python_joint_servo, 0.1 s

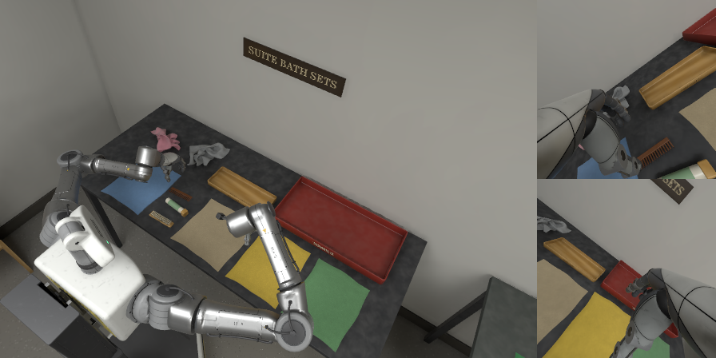R joints 59 87 -22 124 -96 91 -128, 479 -294 330, 0 0 -100, 100 0 0, 104, tips 9 -10 133, 25 112 135, 7 113 135, -11 113 131. L joints 53 61 -47 132 48 -92 74, 600 218 184, 0 0 -100, -100 -3 0, 64, tips 12 -9 134, 26 -89 135, 6 -89 135, -11 -44 71. Torso joints 671. Base. Camera -98 -641 1433, 56 30 -77, 53 -85 6
right.servo_j([1.023, 1.521, -0.390, 2.168, -1.671, 1.584, -2.239])
right.gripper.move(0.104)
right.move_thumb(0.009, -0.010, 0.133)
right.move_index(0.025, 0.112, 0.135)
right.move_middle(0.007, 0.113, 0.135)
right.move_ring(-0.011, 0.113, 0.131)
left.servo_j([0.932, 1.068, -0.821, 2.301, 0.836, -1.609, 1.293])
left.gripper.move(0.064)
left.move_thumb(0.012, -0.009, 0.134)
left.move_index(0.026, -0.089, 0.135)
left.move_middle(0.006, -0.089, 0.135)
left.move_ring(-0.011, -0.044, 0.071)
torso.move(0.671)
base.move(0.000, 0.000, 0.000)

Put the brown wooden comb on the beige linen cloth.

left.servo_j([0.835, 1.034, -0.848, 2.265, 0.709, -1.557, 1.279])
left.gripper.move(0.060)
left.move_thumb(0.012, -0.014, 0.134)
left.move_index(0.025, -0.085, 0.135)
left.move_middle(0.006, -0.085, 0.135)
